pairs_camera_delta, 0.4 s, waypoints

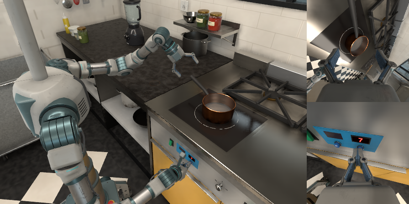R 177 321 1081, 57 -6 82, 79 33 -52, 0. L 178 -165 1056, 65 63 42, 76 -58 -31, 96. Base. Camera 1654, -4 -80 -59

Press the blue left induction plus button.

R: position x=-10 y=+5 z=-6 rotation rx=+0.0 ry=+0.3 rz=+0.4 | L: position x=+1 y=+0 z=+1 rotation rx=-0.1 ry=+0.0 rz=+0.0 | base forward=+0 left=+0 turn_left=+0.0
